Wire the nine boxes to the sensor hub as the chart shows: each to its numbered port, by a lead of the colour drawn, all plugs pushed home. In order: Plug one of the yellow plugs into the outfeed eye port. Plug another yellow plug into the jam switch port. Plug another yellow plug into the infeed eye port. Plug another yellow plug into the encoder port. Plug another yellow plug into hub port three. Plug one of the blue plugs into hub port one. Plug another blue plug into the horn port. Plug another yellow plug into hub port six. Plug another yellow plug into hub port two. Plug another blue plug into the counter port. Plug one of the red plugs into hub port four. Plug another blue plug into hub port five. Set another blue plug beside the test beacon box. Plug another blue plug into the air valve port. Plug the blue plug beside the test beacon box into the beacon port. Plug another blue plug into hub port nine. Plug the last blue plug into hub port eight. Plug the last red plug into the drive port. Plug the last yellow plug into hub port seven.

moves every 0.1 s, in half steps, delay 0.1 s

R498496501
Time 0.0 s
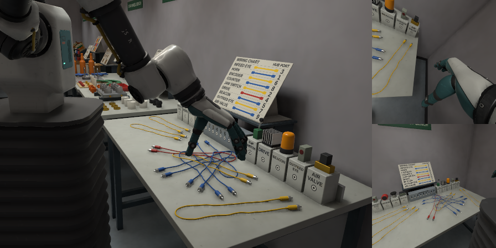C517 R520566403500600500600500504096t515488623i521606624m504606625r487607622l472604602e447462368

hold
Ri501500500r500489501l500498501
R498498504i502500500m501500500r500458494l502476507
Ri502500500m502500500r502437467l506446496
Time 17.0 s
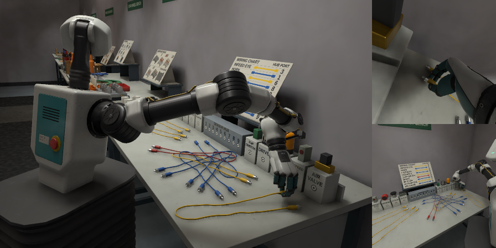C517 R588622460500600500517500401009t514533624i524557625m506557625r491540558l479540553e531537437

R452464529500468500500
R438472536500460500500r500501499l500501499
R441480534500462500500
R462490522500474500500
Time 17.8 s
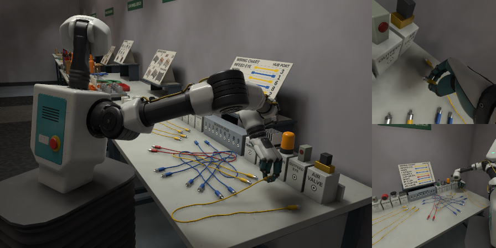C517 R576614467501600500546500411009t514533624i524557625m506557625r490543556l478542551e528535427

hold
R525496512500502500500
R556500527
R572516537500502497500
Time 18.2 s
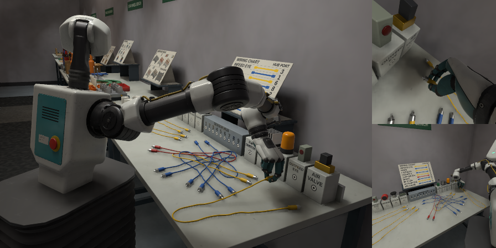C517 R577615468500600500545500411009t514533624i524557625m506557625r490543556l478542551e528533429

R570532537
R548526523
R524508510
R512496504
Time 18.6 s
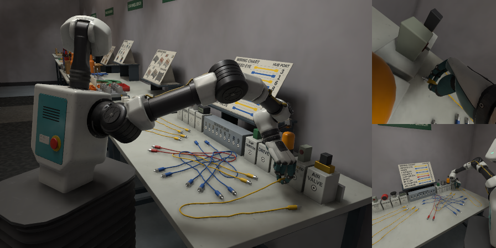C517 R591620475501600499544499410009t514533624i524557625m506557625r490543556l478542551e530531449

R513494505
R514496510
R516496509502500499500
R512496506
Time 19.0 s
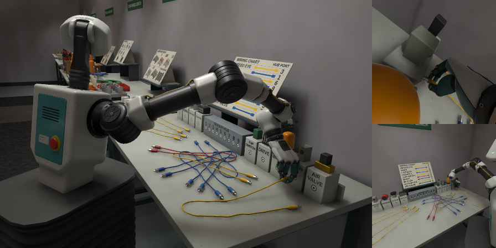C517 R595620477501600500544500410009t514533624i524557625m506557625r490543556l478542551e531532452

R510496503
R507496503
R505496504
R506494505
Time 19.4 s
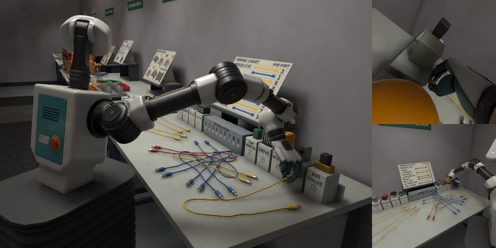C517 R597620478501600501544500410009t514533624i524556625m506557625r490543556l478542551e531533454

R508494504
hold
hold
hold
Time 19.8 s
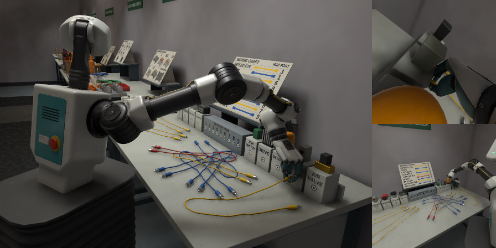C517 R598620478501600501544500410009t513533624i524556625m506557625r490543556l478542551e531534456

R502496503t505525491i497488495m500488494
Rt506527489i497487494m500487493
R506496505
R509494506
R510494508
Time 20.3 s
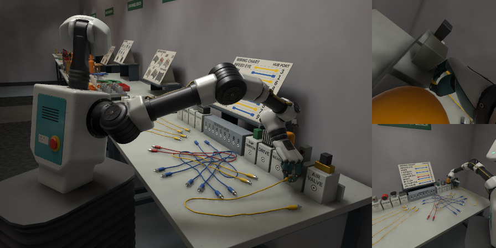C517 R598620478501600501544500410008t513533624i523556625m507557625r490543556l478542551e531534457

R513494508
hold
R509494506500500497500
Rt508528489
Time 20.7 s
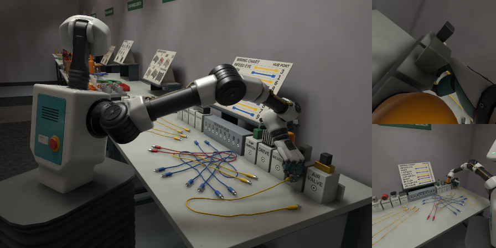C517 R600620479500600500544500410008t512533624i523556625m508557625r490543556l478542551e532535458

R507494507
hold
Rt510528489
R502494503
R497494502502500496500
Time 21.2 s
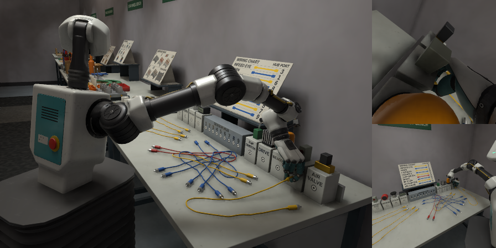C517 R600620479501600500544500410008t511533624i523556625m508557625r490543556l478542551e532535459

R494494502
R493494500502500496500
R494494499
hold
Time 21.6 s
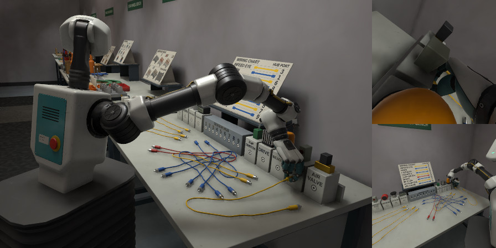C517 R599620479502600501544500410008t513533624i524556625m508557625r490543556l478542551e531534457

hold
hold
Rt504515496i498493498m498493497
R496496501t499500500i499500500m500499500
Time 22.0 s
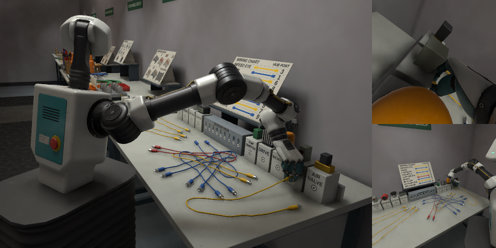C517 R599620479503600501544500410009t514533624i524557625m508557625r490543556l478542551e531534457

Rt500498500i500502500m500502500
R494494502t500497500i501504500m501504500
R496478501t501494500i501507500m500508500r500499502l500499501
R489462498t501496500i500507500m499507500r500496504l501498505
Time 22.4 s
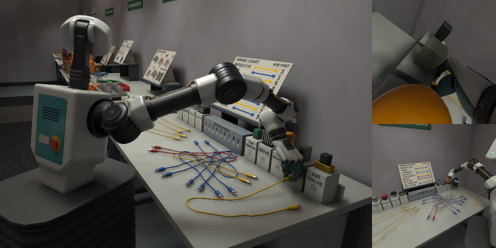C517 R599620479503600501544500410014t513530625i524559625m508559625r490543556l478542551e531534457

R458452493501508502500t501499500i500504500r500499505l500499503
R425456491503522500500r500499503l501498505
R420470515504544502500r500501504l500499504
R431488544508562504500
